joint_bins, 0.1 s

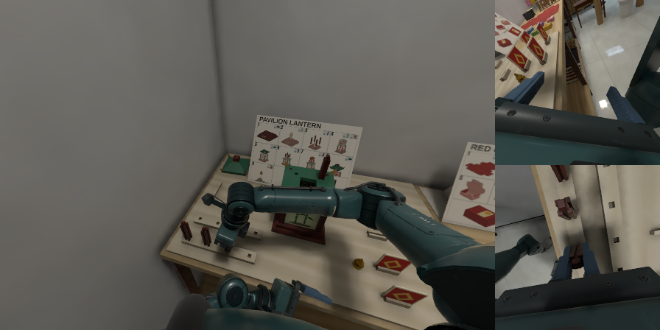R joints 57 29 -79 109 56 -79 17, 407 -33 80, 14 22 -97, 86 -52 0, 18. L joints 13 7 -66 97 73 -58 77, 163 -195 58, -44 -81 -39, -60 58 -55, 110. Torso joints 429. Base. Camera 113 -22 590, 76 -20 -62, -26 -97 0

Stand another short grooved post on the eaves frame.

129 128 129 129 129 127 128 0 128 128 128 128 128 128 128 255 128 128 128 128
